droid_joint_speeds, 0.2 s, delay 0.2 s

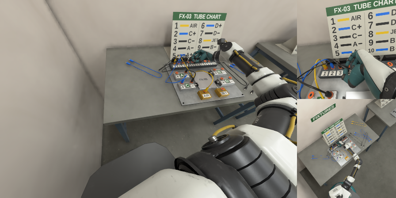R joints 11 83 76 114 -41 18, 530 -601 82, 38 58 -72, 85 -53 3, 2, tips 19 34 107, 20 57 109, 6 46 62, -10 44 55, -22 42 50. Torso joints 208. Base. Head -27 48. Camera 141 -42 487, 46 -30 -84, -45 -89 7

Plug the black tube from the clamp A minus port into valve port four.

[0.00, 0.21, 0.05, 0.13, -0.02, 0.09, 1.00, 0.000, 0.000, 0.000, 0.000, 0.000, 0.000, 0.000, 0.000, 0.000, 0.000, 0.000, 0.000, 0.000, 0.000, 0.000, 0.000, 0.000, 0.000, 0.00, 0.00, 0.00]
